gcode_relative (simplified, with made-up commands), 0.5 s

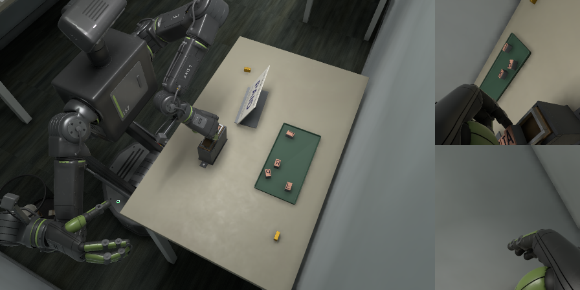R 390 -414 368, 52 82 -24, 85 -49 17, 96, tips 15 -12 123, 21 106 124, 4 106 125, -13 107 122, -28 104 102. L 380 22 117, -2 37 -93, -100 -2 2, 13, tips 14 -27 124, 15 -65 125, 7 -45 62, -10 -43 56, -22 -42 51. Base. Camera 715 -511 1079, -26 45 -85, 89 46 -3

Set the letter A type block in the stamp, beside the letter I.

T2 G91 G1 X0.5 Y0.2 Z-3.7 A0.0 B0.0 C0.0 S0.0
T2 M100 (thumb) -2.0 10.9 2.4
T2 M100 (index) -2.0 -9.5 3.0
